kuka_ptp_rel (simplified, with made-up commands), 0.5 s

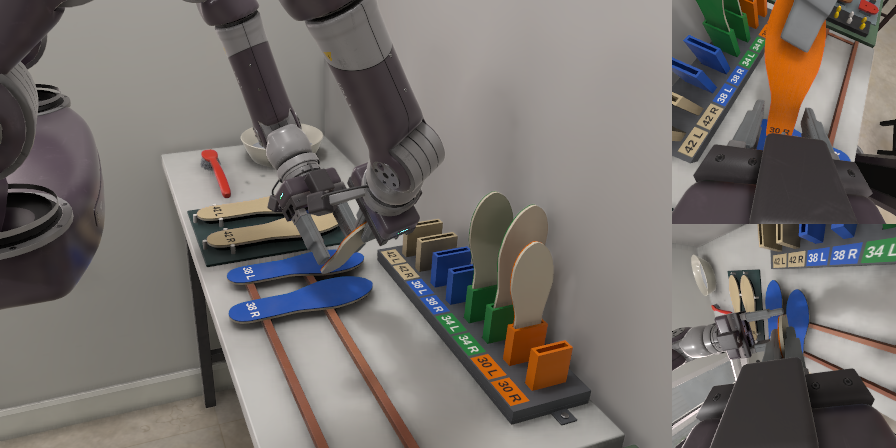R joints 0 35 41 77 70 45 -69, 491 -38 173, 10 67 -74, 20 -74 -64, 9. L joints 1 38 61 64 90 48 -158, 472 28 109, 21 -74 -64, -97 -26 -1, 55. Torso joints 809. Base. Camera 169 -790 598, 30 84 -46, 94 -34 0

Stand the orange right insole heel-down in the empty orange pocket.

R: PTP_REL {A1 1.38, A2 -0.14, A3 -1.12, A4 0.12, A5 -2.75, A6 -1.11, A7 1.81}
R: GRIP(0.0)
L: PTP_REL {A1 2.48, A2 -3.42, A3 0.84, A4 2.92, A5 -1.40, A6 -0.55, A7 0.29}
